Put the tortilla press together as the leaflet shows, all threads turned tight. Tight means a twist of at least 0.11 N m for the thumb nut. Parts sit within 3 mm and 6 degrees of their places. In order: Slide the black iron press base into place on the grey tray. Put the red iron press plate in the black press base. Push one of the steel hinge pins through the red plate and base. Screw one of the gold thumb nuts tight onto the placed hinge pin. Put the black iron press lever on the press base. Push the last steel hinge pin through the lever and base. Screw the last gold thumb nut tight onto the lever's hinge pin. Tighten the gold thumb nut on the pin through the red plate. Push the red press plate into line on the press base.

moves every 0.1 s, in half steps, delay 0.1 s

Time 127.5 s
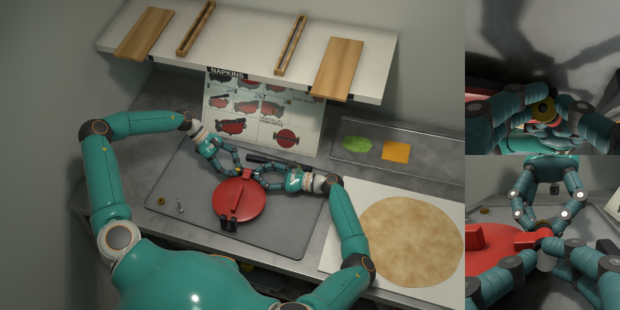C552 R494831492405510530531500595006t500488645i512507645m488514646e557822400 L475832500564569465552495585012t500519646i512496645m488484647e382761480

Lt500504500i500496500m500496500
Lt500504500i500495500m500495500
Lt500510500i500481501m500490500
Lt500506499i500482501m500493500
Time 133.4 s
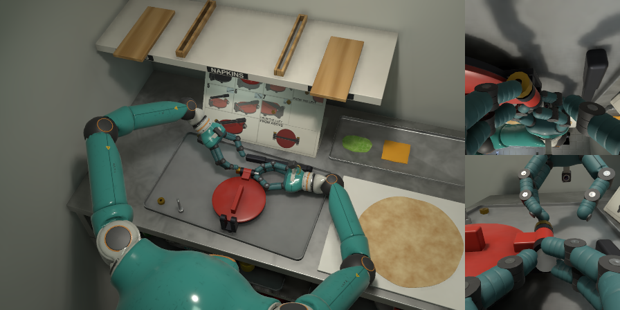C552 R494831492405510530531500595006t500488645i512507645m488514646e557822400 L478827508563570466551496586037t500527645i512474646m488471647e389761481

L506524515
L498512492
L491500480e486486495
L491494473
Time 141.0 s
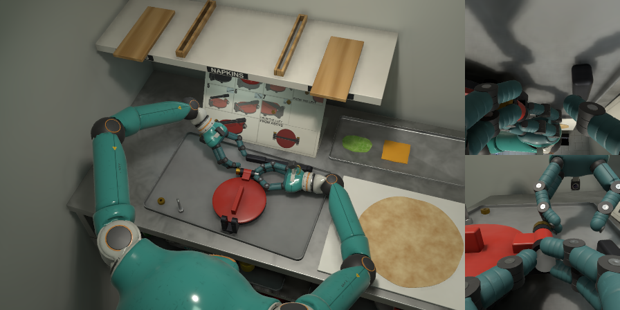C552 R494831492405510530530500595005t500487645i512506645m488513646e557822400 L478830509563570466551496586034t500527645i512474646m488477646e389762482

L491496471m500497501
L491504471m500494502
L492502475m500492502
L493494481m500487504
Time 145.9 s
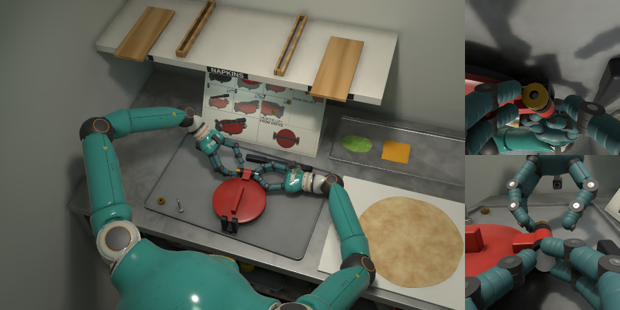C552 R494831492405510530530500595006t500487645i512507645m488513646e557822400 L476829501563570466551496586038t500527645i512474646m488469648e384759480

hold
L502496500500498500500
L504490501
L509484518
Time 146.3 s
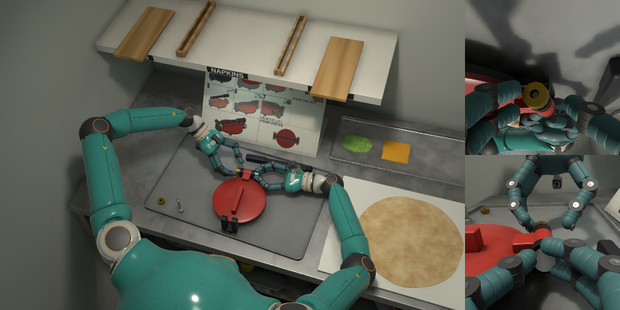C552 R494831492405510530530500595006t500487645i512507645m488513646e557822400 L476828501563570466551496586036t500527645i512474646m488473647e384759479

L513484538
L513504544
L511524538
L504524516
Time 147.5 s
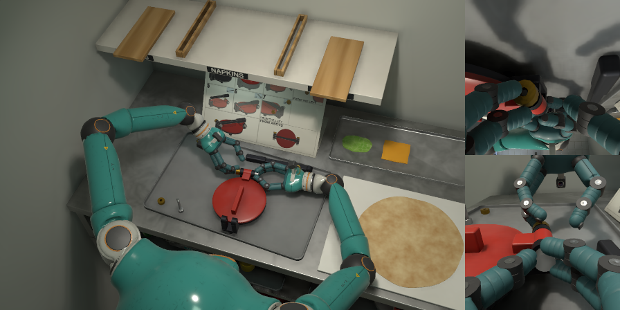C552 R494831492405510530530500595006t500487645i512507645m488513646e557822400 L476828502564569466551496586034t500527645i512474646m488478645e384759480

L513482536m500498501e526496506
Rt500513494i500500501 L515504544m500502499e534514512
L511524538m500504499e532524513
L504524517e514518507
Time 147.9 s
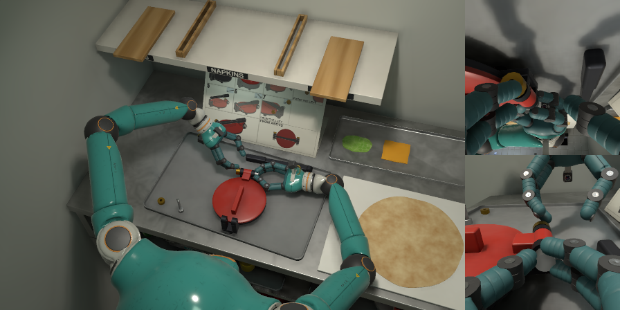C552 R494831492405510530530500595006t500487645i512506645m488513646e557822400 L478828508563570467550496586037t500527645i512474646m488472647e390762482

L499512494e496502499
L493502479m500501500e486490495
L491492473
L493498471
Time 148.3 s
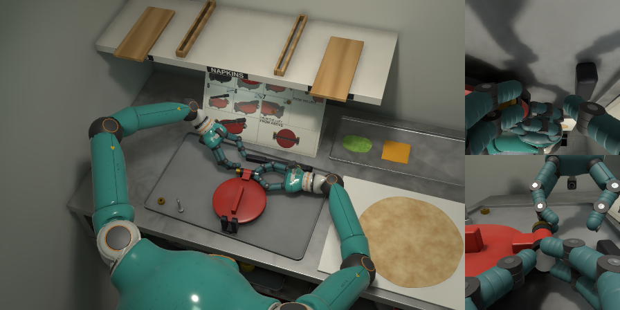C552 R494831492405510530530500595006t500487645i512506645m488513646e557822400 L478829507563570467550495586033t500527645i512474646m488479645e388760481

Rt500513495i500502501 L490506469m500492502
L491502471m500490503
Rm500486494 L495494479m500485504
Rt500512495 L501488506m500483505
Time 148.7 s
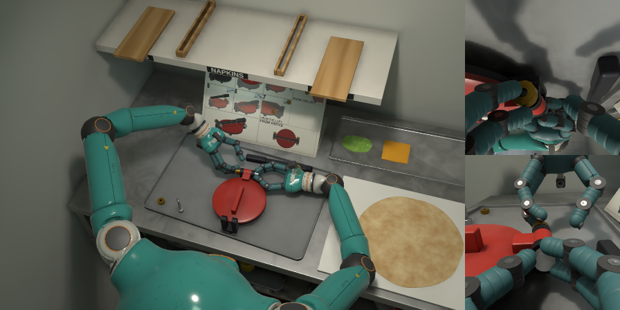C552 R494831492405510530530500595006t500487645i512506645m488513646e557822400 L476828502563570467550496586033t500527645i512474646m488479645e384759479

L511482536m500496501
L515502546m500502499
Rt500511495i500503501m500487494 L513522538m500505499
L504524516
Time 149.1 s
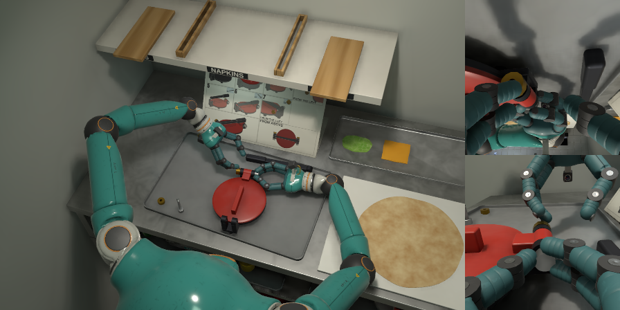C552 R494831492405510530530500595006t500487645i512506645m488513646e557822400 L479827508563570467550496586037t500527645i512474646m488471647e390762482

L496514493
L493500481
L492494475
Rt500512494i500502501m500486493 L493498471m500495501
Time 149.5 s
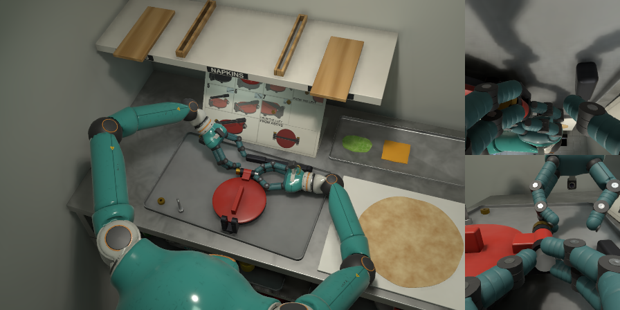C552 R494831492405510530530500595006t500487645i512507645m488513646e557822400 L478829507563570467550495586033t500527645i512474646m488480645e387761481

Rt500513494 L492506469m500492502
L491502471m500489502
Rt500514494i500501501m500485493 L493494479m500485504
Rt500515493i500500501m500484493 L501488506m500482504
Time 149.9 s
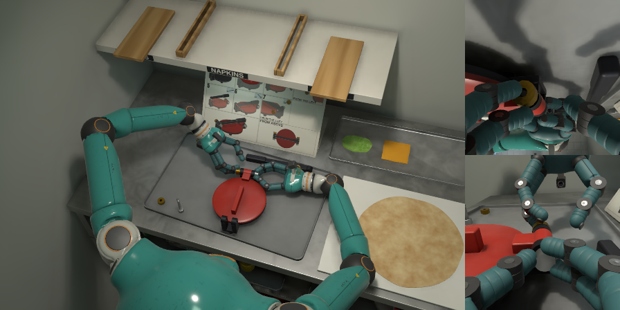C552 R494831492405510530530500595006t500487645i512507645m488513646e557822400 L476828502563570467550496586033t500527645i512474646m488480645e384759480

L513482536m500495501e526496506
L515502546m500502500
L513522538m500505499
L504524516
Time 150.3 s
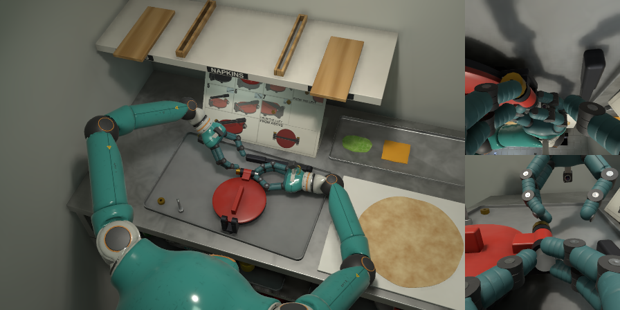C552 R494831492405510530530500595006t500487645i512507645m488513646e557822400 L479827508563570467550496586037t500527645i512474646m488471647e390761482

L497514495
Rt500514494i500501501m500485493 Lm500501500
L499504496
hold
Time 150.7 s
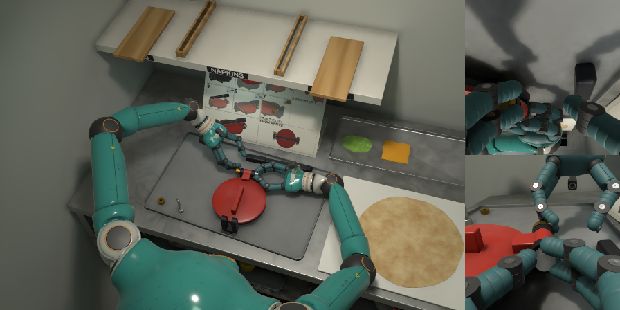C552 R494831492405510530530500595006t500487645i512507645m488513646e557822400 L478830509563570467550496586034t500527645i512474646m488477646e389762482

Lm500496501
L500502498
L497498488m500495502
L494492477m500494502
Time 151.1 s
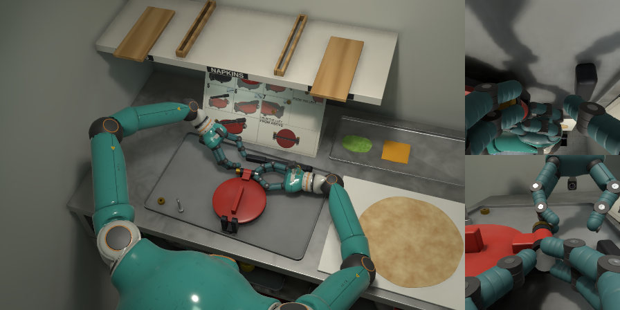C552 R494831492405510530530500595006t500487645i512506645m488513646e557822400 L478830508563570467550496586034t500527645i512474646m488478645e389761481

L493496471
L492504469m500489503
L493502471m500486503
Rt500513494i500502501m500486493 L494494477m500482504
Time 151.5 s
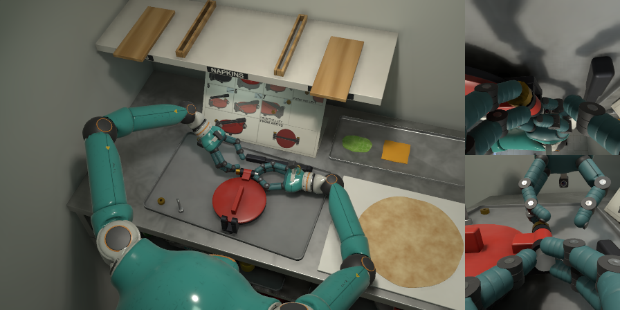C552 R494831492405510530530500595006t500487645i512506645m488513646e557822400 L477828503564570467550495587031t500527645i512474646m488484644e384759480

L501488504m500480504
L511482536m500497500
L515502546m500505499
L512524540
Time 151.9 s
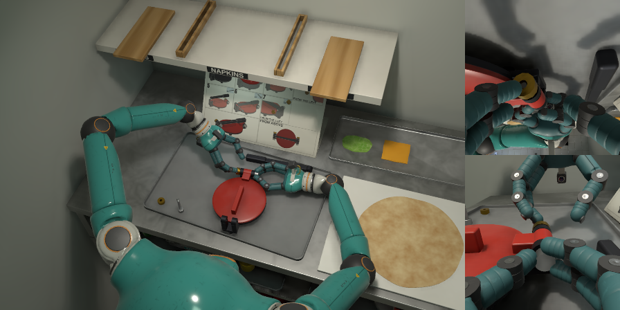C552 R494831492405510530530500595006t500487645i512507645m488513646e557822400 L478826506563570467550496586039t500527645i512474646m488467648e388760481

Rt500514493i500501501m500485493 L504524517m500505499
L498514492
L495500479e488486495
L494492475m500499501
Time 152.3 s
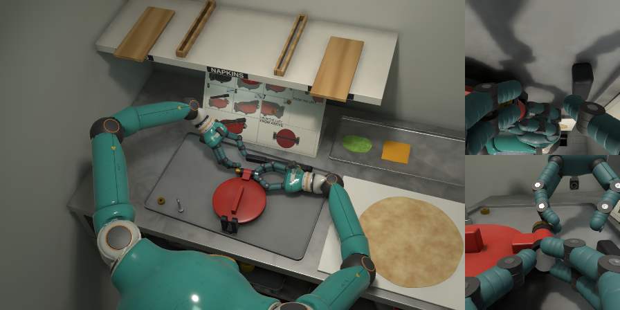C552 R494831492405510530530500595006t500487645i512507645m488513646e557822400 L478830508563570467550496586034t500527645i512474646m488477645e389761481

Rt500515493m500484493 L493498471m500495502
L490506469m500493502
L491502471m500489503
L495494479m500485504
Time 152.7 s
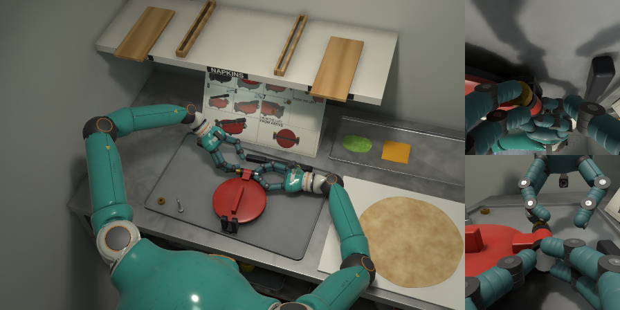C552 R494831492405510530530500595006t500487645i512506645m488513646e557822400 L477828503564570467550495587031t500527645i512474646m488484643e385759480

L501488506m500483504
L511484536m500496501
L515502544m500502499
L511522538m500504499
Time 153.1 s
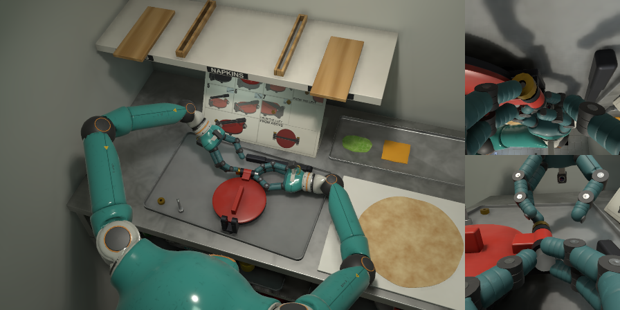C552 R494831492405510530530500595006t500487645i512507645m488513646e557822400 L478826506563570467550496586038t500527645i512474646m488470647e388760481

L504524516m500503499
L498514492m500502500
L493500481
L492494475
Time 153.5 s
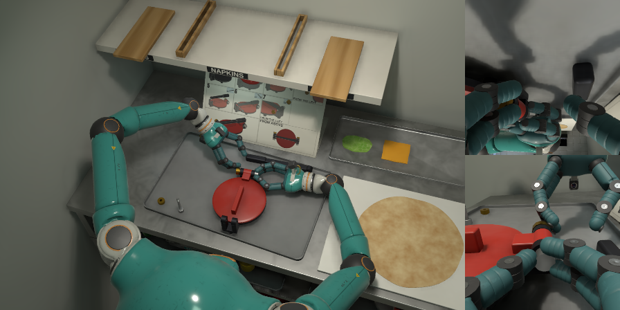C552 R494831492405510530530500595006t500487645i512506645m488513646e557822400 L478830508563570467550496586034t500527645i512474646m488477646e389762481

L493498471m500495501
L492504467m500491502
L492502469m500488503
L495494479m500485504
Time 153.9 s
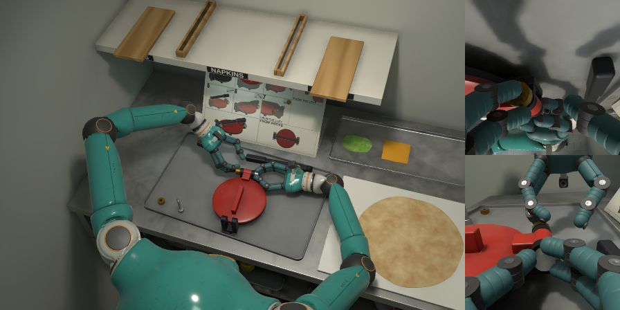C552 R494831492405510530530500595006t500487645i512506645m488513646e557822400 L477828503564570467550495587031t500527645i512474646m488484643e384759480

L501488506m500483504e508490500
L511482536m500495501
L515502546m500502499
L514522540m500505499
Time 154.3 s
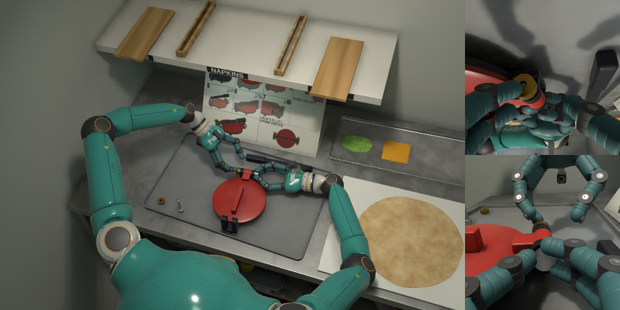C552 R494831492405510530530500595006t500487645i512507645m488513646e557822400 L478826506563570467550496586038t500527645i512474646m488469647e388760481

L504526516
L498514492m500502500
L493500481
L492492475
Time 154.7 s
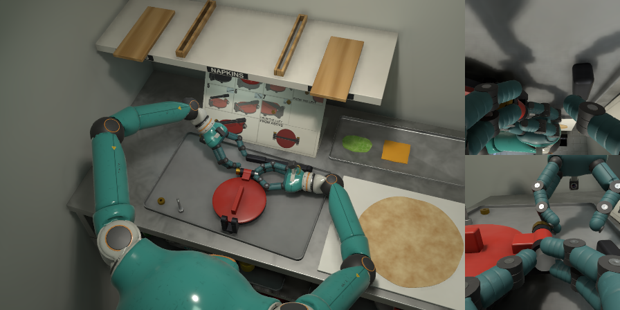C552 R494831492405510530530500595006t500487645i512506645m488513646e557822400 L478830508563570467550496586034t500527645i512474646m488477646e389761481

L493498471
L492506467m500492502
L492504467m500487504
L492502469m500481505
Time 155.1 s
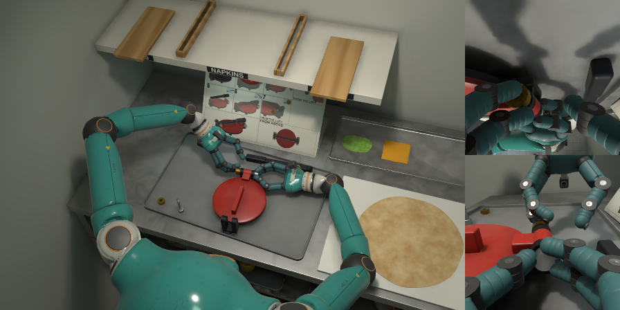C552 R494831492405510530530500595006t500487645i512506645m488513646e557822400 L477829504564570467550495587029t500527645i512474646m488487642e384759480

L495504479m500478506
Lm500486503
Lm500500499
Lm500505499
